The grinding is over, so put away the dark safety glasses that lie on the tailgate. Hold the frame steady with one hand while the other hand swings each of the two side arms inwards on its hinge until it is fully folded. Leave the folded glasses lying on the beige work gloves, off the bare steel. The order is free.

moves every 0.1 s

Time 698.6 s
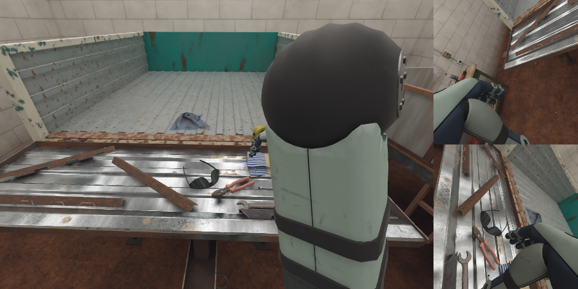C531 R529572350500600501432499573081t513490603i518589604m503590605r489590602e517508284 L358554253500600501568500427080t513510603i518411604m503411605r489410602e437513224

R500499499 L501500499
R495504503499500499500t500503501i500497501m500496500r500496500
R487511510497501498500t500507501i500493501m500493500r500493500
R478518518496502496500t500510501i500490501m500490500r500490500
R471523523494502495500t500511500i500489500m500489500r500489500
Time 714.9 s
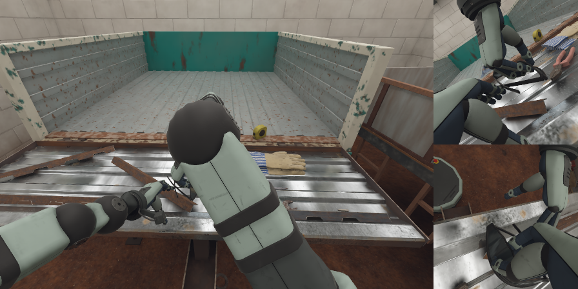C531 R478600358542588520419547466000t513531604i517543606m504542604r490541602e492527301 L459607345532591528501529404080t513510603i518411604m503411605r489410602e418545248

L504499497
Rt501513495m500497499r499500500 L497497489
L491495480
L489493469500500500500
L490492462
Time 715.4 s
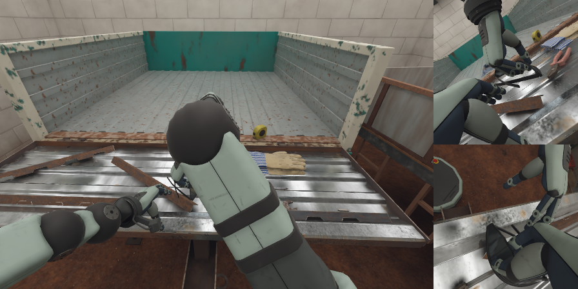C532 R478600358542588520419547466000t513531604i517543606m504542605r489542602e492527301 L458605338532591528501529404080t513510603i518411604m503411605r489410602e414542242

Rt501512496r501498499 L492493466e482491477
L494495474e486496483
L498497486
L500499495
hold
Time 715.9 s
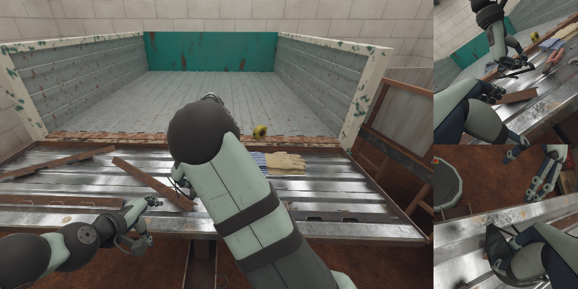C531 R478600358542588520419547466000t513531604i517543606m504542605r489541602e493527301 L456603327532591528501529404080t513510603i518411604m503411605r489410602e408538234

hold
hold
hold
R506500502501504500500
R513501507501509500500
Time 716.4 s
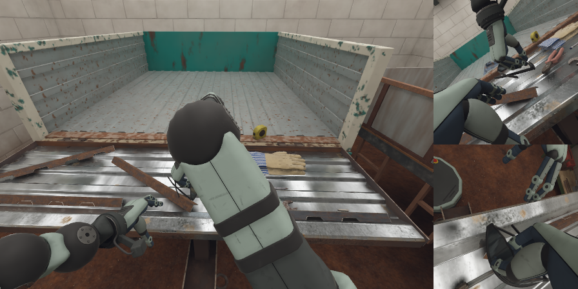C531 R479600358543588520418547468000t513531604i517543606m504542605r489541602e493527301 L456603327532591528501529404080t513510603i518411604m503411605r489410602e408538234

R519501512501514501500
R522501515501516502500
R523501516501517502500
R524502516501518501500
R524502516502519501500
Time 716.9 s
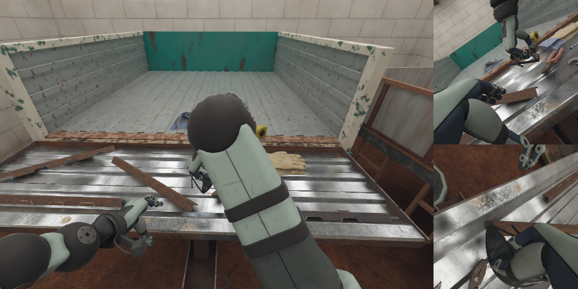C531 R489601365545589509411545491000t513531604i517543606m504542605r489541602e499527306 L456603327532591528501529404080t513510603i518411604m503411605r489410602e408538234

R524501515502518502500
R524501515502518502500
R525501516501518502500
R525501516501518501500
R525501516502518501500
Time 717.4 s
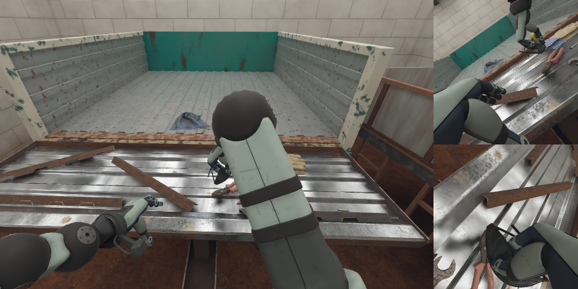C531 R504603375542590495413542525000t513531604i517543606m504542605r489541602e507527312 L456603327532591528501529404080t513510603i518411604m503411605r489410602e408538234

R524502516502518501500i500493497r500499500
R523501515501518502500
R524501515501518502500
R525501516502519502500
R525501515502519501500
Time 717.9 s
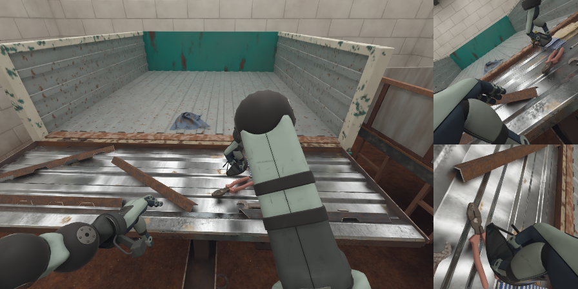C531 R515604384536592484424539552000t513531604i519543605m504542605r489542603e516529317 L456603327532591528501529404080t513510603i518411604m503411605r489410602e408538234

R524501515501518501500
R524501515501518502500
R525502515502518502500
R525501515502518501500
R525501515501518501500
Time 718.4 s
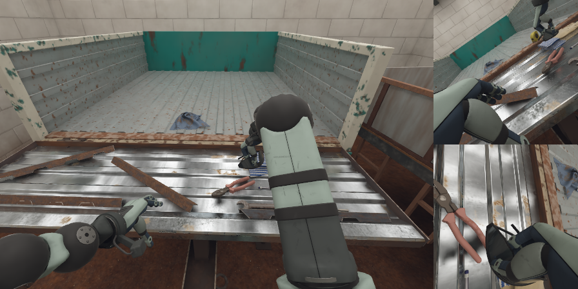C531 R528605393526593475445535575000t513531604i519543605m504542605r489542603e525532322 L456603327532591528501529404080t513510603i518411604m503411605r489410602e408538234

R525501515501518501500
R525501515502518502500i498494498m500496498r501497499
R525501515502518502500
R525501515502518501500
R525502514501519501500
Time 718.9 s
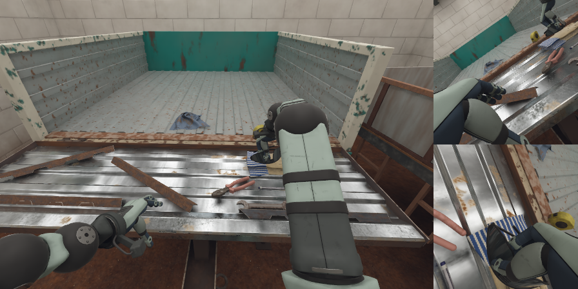C531 R542607403512595470475532591000t514531604i517544606m504542605r490540602e534537326 L455603327532591528501529404080t513510603i518411604m503411605r489410602e408538234

R524502514501518502500
R524501514501518502500
R524501514502518501500
R522501512502516501500
R519500510501513501500
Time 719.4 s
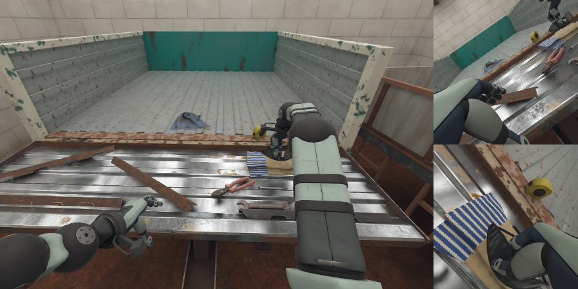C532 R554608411499595470505530595000t514531604i517544606m504542605r490540602e543546330 L455603327532591528501529404080t513510603i518411604m503411605r489410602e407538234

R516500508501511501500
R512500505501509500500
R506499502501505500500
R502498499t499512496i500492497r499500500
hold
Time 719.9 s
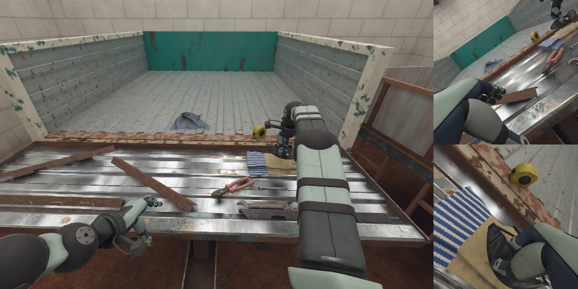C532 R559609415494596471517530594000t514531604i517544606m504542605r490540602e547552332 L455603327532591528501529404080t513510603i518411604m503411605r489410602e407538234

hold
R499499497r501498499
hold
R499502498
R499509499500498499500
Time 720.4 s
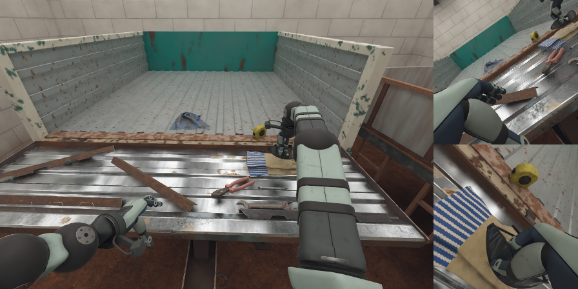C531 R559609415494596471517529594000t513531604i518543606m504542605r490541602e547552332 L455603327532591528501529404080t513510603i518411604m503411605r489410602e407538234

R500514499501497499500
R500513499
R499510498501498500500
R499507498501498499500
R500504498t500507498i500497499m500498499r500499500
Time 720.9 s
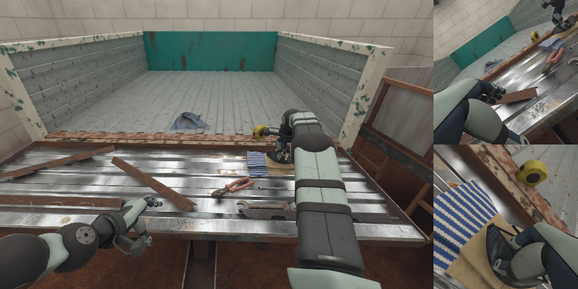C532 R559616416497596472513528595000t513531604i518543606m504542605r490541602e546554333 L455603327532591528501529404080t513510603i518411604m503411605r489410602e407538234

Rt500501500i500499500m500499500r500499500
Rt500499500i500501500m500501500r500501500
hold
Rt500499500i500501500m500502500r500502500
Ri500505501m500502500r500502500
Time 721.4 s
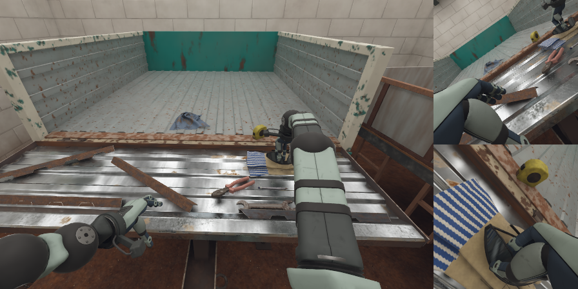C531 R559616416497596472513528595003t513528605i518542605m504543605r489542603e546555333 L455603327532591528501529404080t513510603i518411604m503411605r489410602e407538234

Rt500496499i500508500m500506500r500505500
Rt500492499i500517499m500511500r500508500
Rt499491499i500515498m500511500r500512500
Rt499495500i500509499m500509501r500509500
Rt500499500r500507499
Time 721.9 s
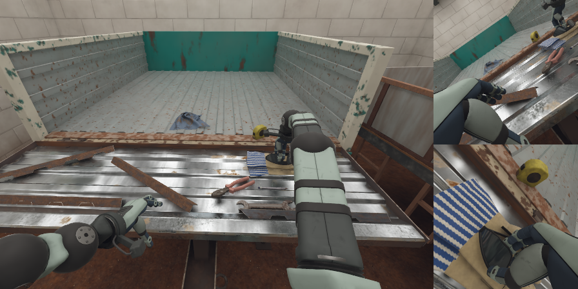C532 R559616416497596472513528595024t513520604i518558605m504555605r489553603e546555333 L455603327532591528501529404080t513510603i518411604m503411605r489410602e407538234

Rt500502501i500499501
hold
Rt500502500r500501500
hold
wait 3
R498498497
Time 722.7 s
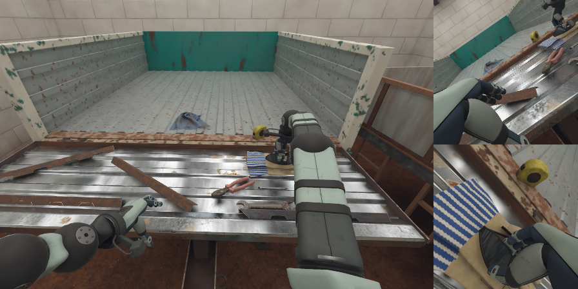C531 R559616416497596472513528595022t513522604i517557606m504557606r489557602e546555333 L455603327532591528501529404080t513510603i518411604m503411605r489410602e407538234

hold
hold
hold
R500492500
R501484503
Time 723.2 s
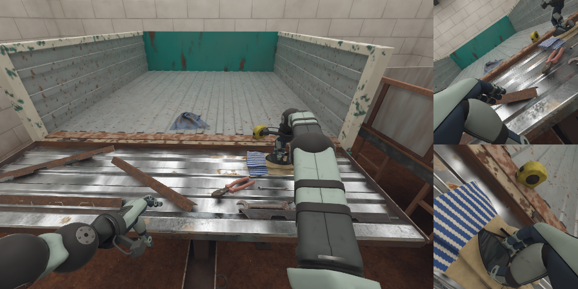C531 R559614417497596472513528595022t513522604i517557606m504557606r489557602e546555333 L455603327532591528501529404080t513510603i518411604m503411605r489410602e407538234

R501475502
R500468499t500498500i500501500m499502500r500502500
R497464491t500494500i500505500m499505500r500506500
R495464482500499500500t500491500i500508500m500508500r500509500
R494467474t500489500i500511500m500510500r500511500
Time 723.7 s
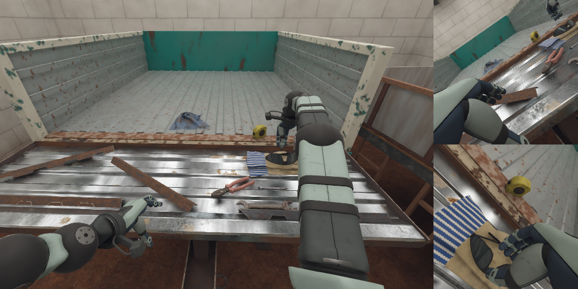C532 R558599414497596472513528595031t513518604i518561606m503561606r489562602e546548330 L455603327532591528501529404080t513510603i518411604m503411605r489410602e407538233

R495473470t500489500i500511500m500511500r500511500
R496478473t500488500i500512500m500512500r500511500
R497483478t500488500i500511500m500512500r500512500 L500499499
R499490487t500488500i500512500m500512500r500512500
Rt500488500i500511500m500512500r500511500
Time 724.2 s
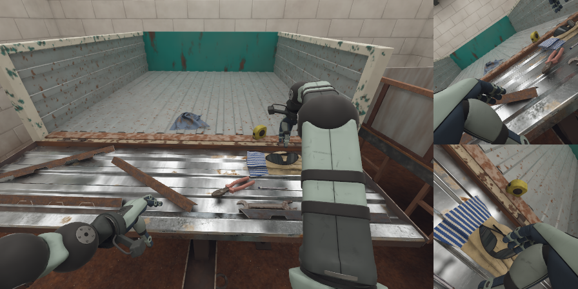C531 R557589403497596473513528595066t513500605i518579606m503579606r489579602e541531322 L455603327532591528501529404080t513510603i518411604m503411605r489410602e408538234

Rt500489498i500508499m500511499r500509500
Rt500493499i500506499
Ri500504499r500505500
hold
hold
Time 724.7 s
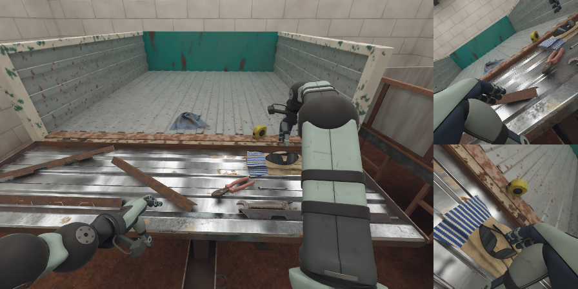C531 R557589403497596472513528595081t512490603i518589604m503589605r489590602e541531321 L455603327532591528501529404080t513510603i518411604m503411605r489410602e407538234

hold
hold
hold
hold
hold
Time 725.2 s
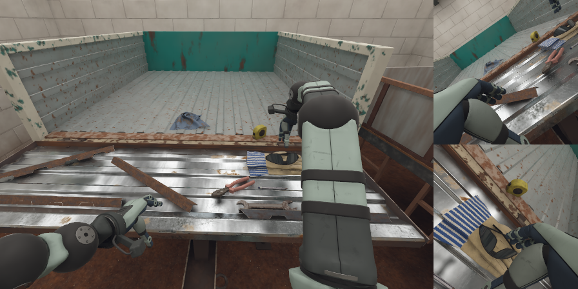C531 R557589403497596472513528595081t512490603i518589604m503589605r489591602e541531321 L455603327532591528501529404080t513510603i518411604m503411605r489410602e407538234

hold
